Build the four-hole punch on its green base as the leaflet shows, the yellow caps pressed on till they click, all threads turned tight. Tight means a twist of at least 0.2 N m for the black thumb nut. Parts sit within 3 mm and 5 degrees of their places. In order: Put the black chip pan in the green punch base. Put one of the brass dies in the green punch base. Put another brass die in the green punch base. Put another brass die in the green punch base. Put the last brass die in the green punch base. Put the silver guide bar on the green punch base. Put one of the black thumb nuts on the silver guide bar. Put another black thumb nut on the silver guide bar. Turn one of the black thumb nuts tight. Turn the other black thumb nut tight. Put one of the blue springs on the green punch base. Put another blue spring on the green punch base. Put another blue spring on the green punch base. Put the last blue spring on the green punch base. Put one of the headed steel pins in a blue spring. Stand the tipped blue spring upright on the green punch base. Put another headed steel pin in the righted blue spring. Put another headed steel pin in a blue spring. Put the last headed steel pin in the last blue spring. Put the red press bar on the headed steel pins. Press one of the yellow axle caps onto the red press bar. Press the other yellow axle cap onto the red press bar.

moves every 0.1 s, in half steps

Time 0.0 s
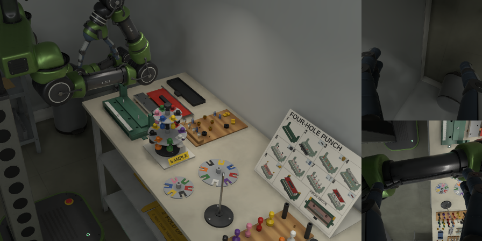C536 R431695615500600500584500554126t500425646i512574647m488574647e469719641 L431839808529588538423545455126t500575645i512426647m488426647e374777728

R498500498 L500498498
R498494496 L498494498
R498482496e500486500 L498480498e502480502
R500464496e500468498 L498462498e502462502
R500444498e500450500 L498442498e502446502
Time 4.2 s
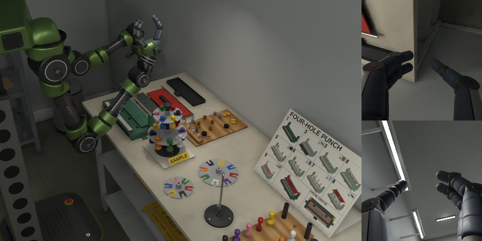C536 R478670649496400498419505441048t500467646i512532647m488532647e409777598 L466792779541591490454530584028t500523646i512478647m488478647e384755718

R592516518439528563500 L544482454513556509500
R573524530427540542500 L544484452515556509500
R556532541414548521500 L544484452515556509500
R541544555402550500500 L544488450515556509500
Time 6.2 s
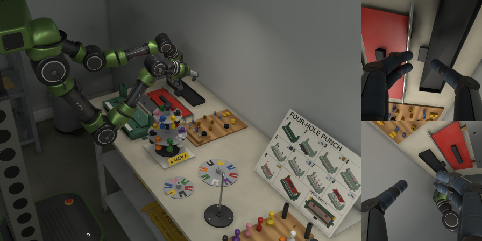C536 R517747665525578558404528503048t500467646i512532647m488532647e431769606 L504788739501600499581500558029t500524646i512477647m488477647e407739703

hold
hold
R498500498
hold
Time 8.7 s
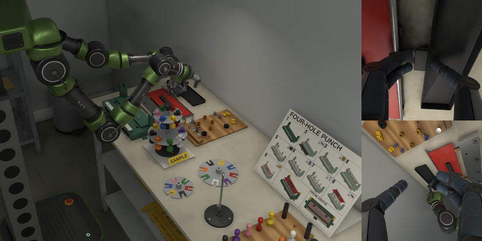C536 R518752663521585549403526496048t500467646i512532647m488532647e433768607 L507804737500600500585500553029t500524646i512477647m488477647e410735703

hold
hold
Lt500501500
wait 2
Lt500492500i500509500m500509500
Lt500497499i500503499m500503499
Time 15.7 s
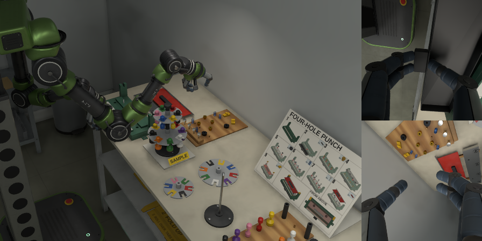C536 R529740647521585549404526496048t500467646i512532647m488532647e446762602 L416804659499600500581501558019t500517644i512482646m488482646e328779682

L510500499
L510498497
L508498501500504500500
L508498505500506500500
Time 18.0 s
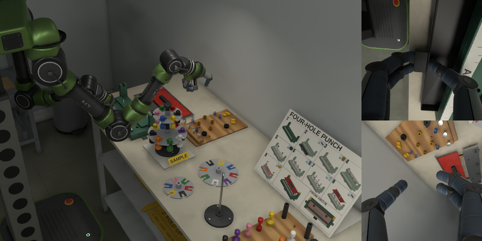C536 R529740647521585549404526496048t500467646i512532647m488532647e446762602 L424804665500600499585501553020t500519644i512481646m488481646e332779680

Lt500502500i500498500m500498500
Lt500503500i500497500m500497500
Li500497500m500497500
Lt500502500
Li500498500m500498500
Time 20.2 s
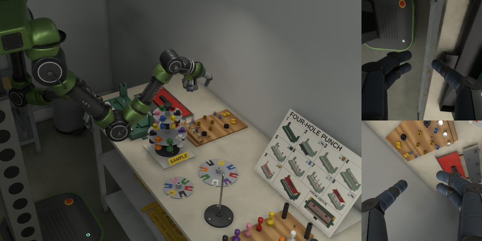C536 R529740647521585549404526496048t500467646i512532647m488532647e446762602 L414805659500600500585500553033t500525645i512475646m488475646e325779684

L532500521
L534500523
L530500522t500502500
L528500518
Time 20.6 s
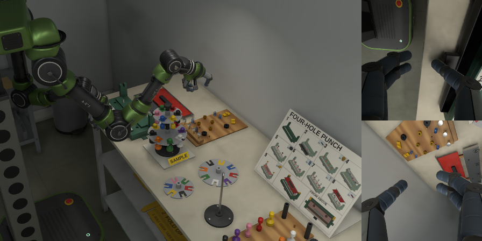C536 R529740647521585549404526496048t500467646i512532647m488532647e446762602 L419805662500600500585500553033t500525645i512475646m488475646e328779682

L521498514
L515498511
hold
hold
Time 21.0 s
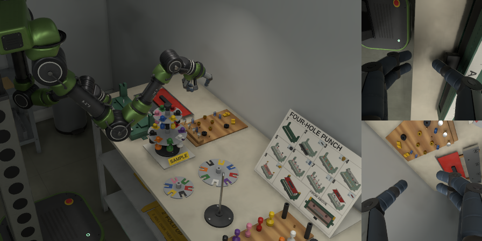C536 R529740647521585549404526496048t500467646i512532647m488532647e446762602 L422805664500600500585500553034t500526645i512475646m488475646e330779681

R496498500
hold
Lt500500501
hold
Lt500501501
L494498497
L487494493
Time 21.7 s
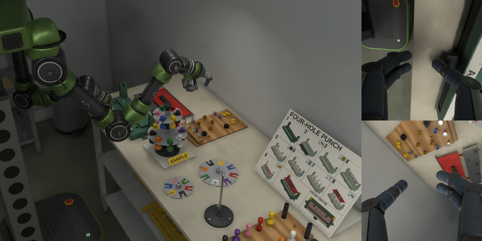C536 R529740647521585549404526496048t500467646i512532647m488532647e446762602 L422805664500600500585499553034t500526646i512475646m488475646e330779681

L481482490
R498500502498502502500 L479472488
R501520516489506507500 L483474491
R509544535475512516500
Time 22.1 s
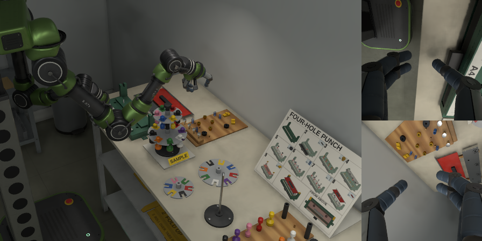C536 R529741647520586546403524497048t500467646i512532647m488532647e446762603 L419801663501600500585499553034t500526646i512475646m488475646e330779681

R519574559460522528500
R529598578451528534500
R534610589447532535500
R534616593447532533500
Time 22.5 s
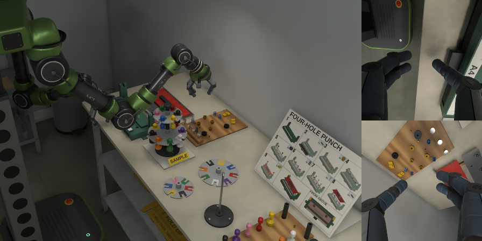C536 R533754657510596525401509505048t500467646i512532647m488532647e449756614 L419801663500600500585500553034t500526646i512475646m488475646e330779681

R530616594452528524500
R526618592457524518500
R524620592469516511500
R522618588480512504500
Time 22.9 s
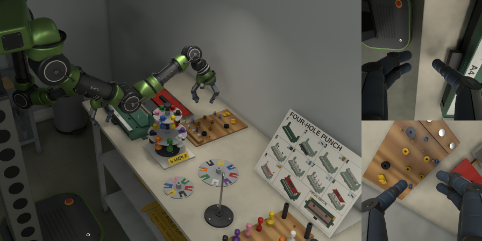C536 R538775672498600499402499519048t500467646i512532647m488532647e453745627 L419801663500600500585499553034t500526646i512475646m488475646e330779681

R519604579494508499500
R515586563504504496500
R510554541508502495500
hold
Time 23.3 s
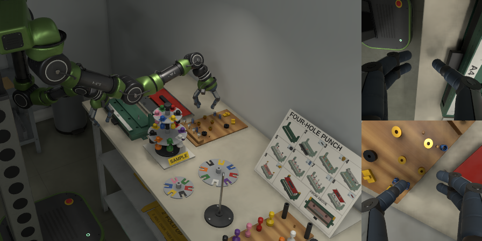C536 R541788682499600499402500521048t500467646i512532647m488532647e455739634 L419801663500600500585500553034t500526646i512475646m488475646e330779681

hold
R498502500
hold
hold
hold
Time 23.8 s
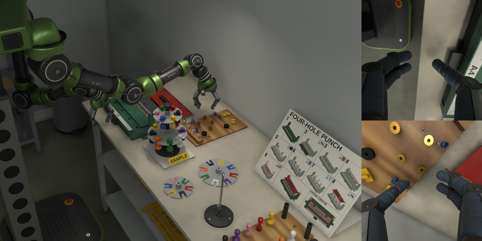C536 R541789682500600500402500521048t500467646i512532647m488532647e455739634 L419801663500600500585500553034t500526646i512475646m488475646e330779681

hold
hold
L500500498
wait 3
R500518500t500504500i500496500m500496500 Lt500504499i500496500m500496500
R500540500t500512500i500488500m500488500 Lt500507499i500492500m500492500
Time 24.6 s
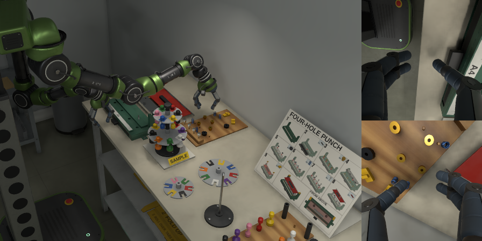C536 R541789682500600500402500521047t500467646i512532647m488532647e455739634 L419801663500600500585500553036t500527646i512475646m488475646e330779681

R500560500t500512500i500488500m500488500 Li500493500
R500566500t500513500i500488500m500488500 Lt500504500
R498560500t500512500i500488500m500488500
R498546500t500503499i500498499m500498499
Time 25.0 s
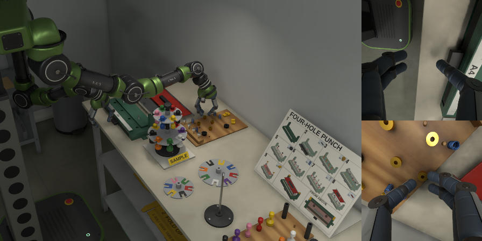C536 R541800683500600500402500521015t500484646i512516647m488516647e455738634 L419801663500600500585500553049t500533645i512468646m488468646e330779681

R498530500t500506497i500495498m500495498
R498516498t500501500i500498500m500498500
Rt500504500i500497500m500497500
Rt500506499i500495499m500496499
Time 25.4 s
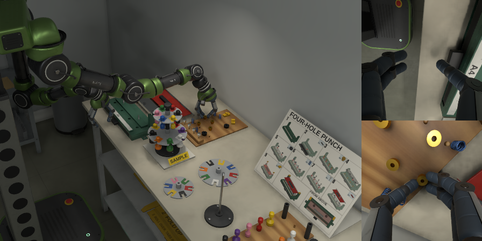C536 R541803683500600500402500521011t500486645i512515647m488513646e455738634 L419801663500600500585500553049t500533645i512468646m488467646e330779681

Ri500494498
Rm500497499
Ri500493498
hold
Rm500499500
hold
R498494500
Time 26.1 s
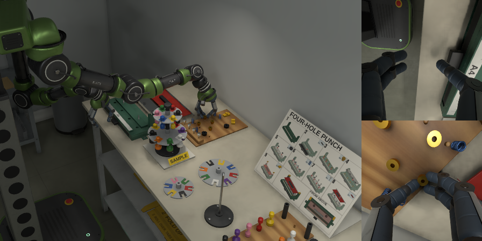C536 R541803683500600500402500521007t500488645i512515647m488510645e455738634 L419801663500600500585500553049t500533645i512468646m488467646e330779681

R498486500
R498470500
R496452500 L498494500
R497424510 L496474500500500502500
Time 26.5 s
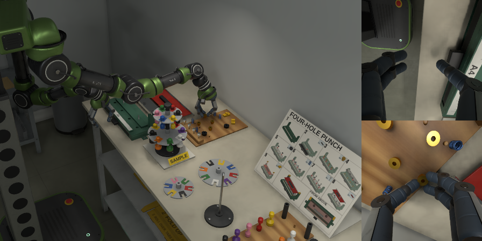C536 R541801683500600500402500521007t500488645i512515647m488509645e455738634 L419801663500600500585500553049t500533645i512468646m488467646e330779681

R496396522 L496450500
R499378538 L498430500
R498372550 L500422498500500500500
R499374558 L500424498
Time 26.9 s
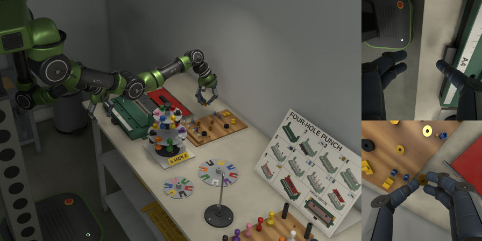C536 R541783688500600500402500521007t500488645i512515647m488509645e456734637 L419792663500600500585500553049t500533645i512468646m488467646e334779679

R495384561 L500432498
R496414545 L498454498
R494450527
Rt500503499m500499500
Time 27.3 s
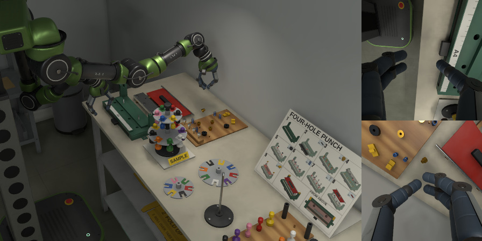C536 R541769695500600500402500521001t500491644i512510645m488509645e459723643 L419784663500600500585500553049t500533645i512468646m488467646e339779677

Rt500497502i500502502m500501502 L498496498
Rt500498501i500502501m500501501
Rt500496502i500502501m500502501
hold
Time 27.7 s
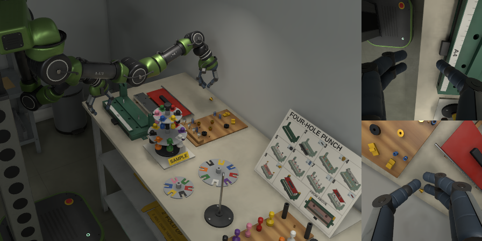C536 R541768696500600500402500521003t500490644i512510646m488510646e459723643 L419783662500600500585500553049t500533645i512468646m488467646e340779677

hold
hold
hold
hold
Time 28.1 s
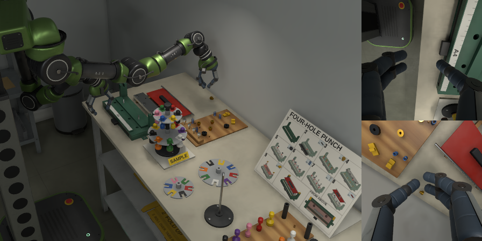C536 R541768696500600500402500521006t500488645i512511646m488511646e459723643 L419783662500600500585500553049t500533645i512468646m488467646e340779677

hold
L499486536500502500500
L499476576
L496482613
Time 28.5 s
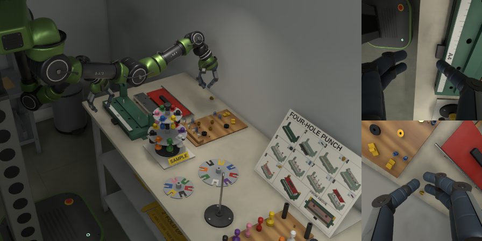C536 R541768696500600500402500521006t500488645i512511646m488511646e459723643 L419782666500600500585500553049t500533645i512468646m488467646e340779678

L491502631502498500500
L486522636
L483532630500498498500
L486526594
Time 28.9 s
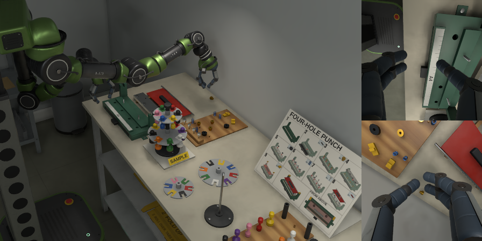C536 R541768696500600500402500521006t500488645i512511646m488511646e459723643 L418784689500600500585501553049t500533645i512468646m488467646e334779680

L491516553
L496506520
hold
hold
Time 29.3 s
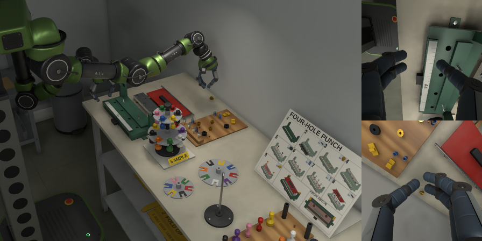C536 R541768696500600500402500521006t500488645i512511646m488511646e459723643 L417786694500600500585500553049t500533645i512468646m488467646e331779679

hold
B500500501
B501504510
B503510527
B505517546
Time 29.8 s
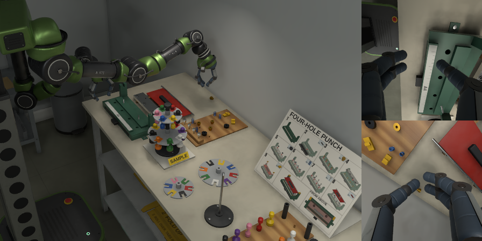C536 R540768699500600500402500520006t500488645i512511646m488511646e457723648 L416786695500600500584500555049t500533645i512468646m488467646e329779681

B506522559
B506524564
B505523563
B504520554
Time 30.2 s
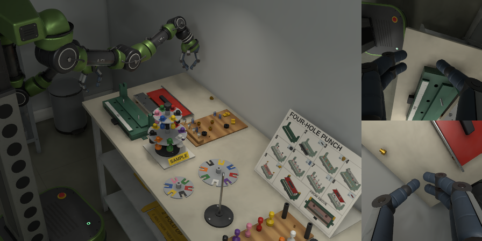C536 R518768745500600500400500501006t500488645i512511646m488511646e448723676 L397786718500600499572500570049t500533645i512468646m488467646e316779685

B503514539
B502507520
hold
hold
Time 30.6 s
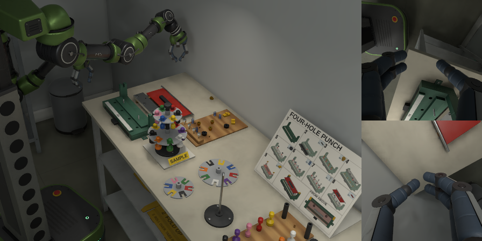C536 R507768761500600500400500493006t500488645i512511646m488511646e442723687 L388786724501600500567500575049t500533645i512468646m488467646e310779687

hold
hold
hold
hold
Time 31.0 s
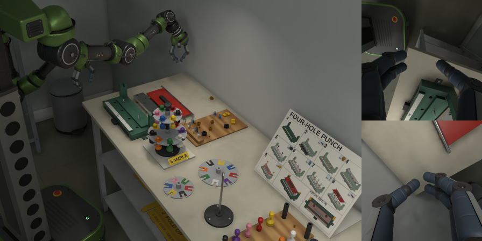C536 R508768760500600500400500494006t500488645i512511646m488511646e443723687 L389786724500600500567500575049t500533645i512468646m488467646e310779687

hold
hold
R512504479509516507500t500497500i500503500m500503500
R525512464517534517500t500491500i500508500m500508500
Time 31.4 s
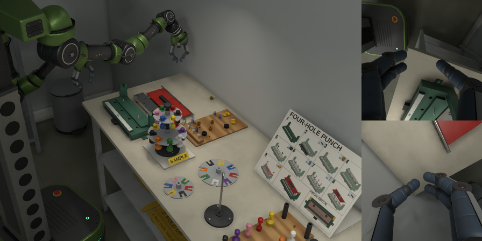C536 R508768760499600501400500495007t500488645i512511646m488512646e443723687 L389786724500600500567500575049t500533645i512468646m488467646e310779687

R537522445530558527500t500492500
R545528438539574535500
R545534438545584538500
R545532444547590538500
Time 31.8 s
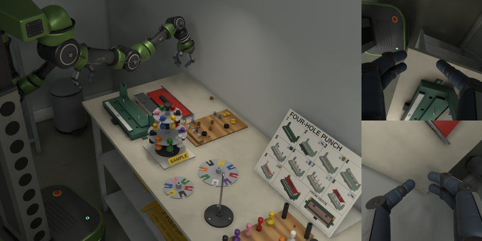C536 R514772752487597521405482527022t500480645i512518646m488519646e449728679 L389786724500600500567500575049t500533645i512468646m488467646e310779687

R542530452547592536500
R541526460545594536500
R539522465543594536500
R539520467543596536500
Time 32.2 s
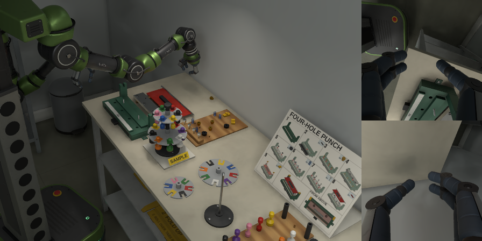C536 R520777746488585551434454560022t500480645i512519646m488519646e453735669 L389786724500600500567500575049t500533645i512468646m488467646e310779687

R541516468541596537500
R541514468541596537500
R539512469539596537500
R539512469537596539500
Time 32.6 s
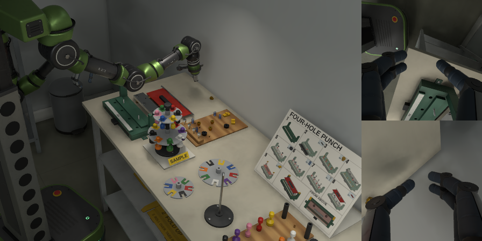C536 R527779743502572569474433570022t500480645i512519646m488519646e454742661 L389786724500600500567500575049t500533645i512468646m488467646e310779687

R537512469536596541500
R535512469536596543500
R531512467536596545500
R529512469534594547500
